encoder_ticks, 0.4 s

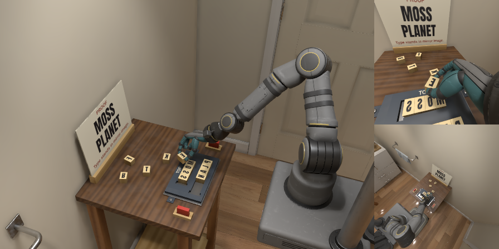R joints 75 42 60 132 8 -15 4, 488 -26 68, 28 59 -75, 84 -53 -10, 17, tips 13 18 104, 13 57 105, 6 38 53. Torso joints 578. Base. Camera 158 845 1021, 26 -71 -66, -94 -35 1
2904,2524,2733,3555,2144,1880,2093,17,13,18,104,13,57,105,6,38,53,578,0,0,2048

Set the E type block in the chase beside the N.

3032,2615,2839,3585,1965,2143,1981,1,14,34,101,15,43,101,6,38,53,578,0,0,2048
